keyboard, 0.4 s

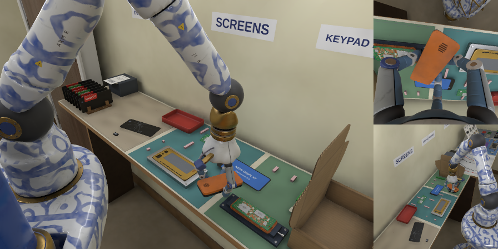R 80 475 495, -1 100 0, -36 -1 93, 49, tips 0 -41 147, 21 19 144, -21 19 144. Base. Camera 1360, -1 51 86, 100 1 0

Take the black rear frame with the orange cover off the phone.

> a29 f27 w20 i1 q20 x15
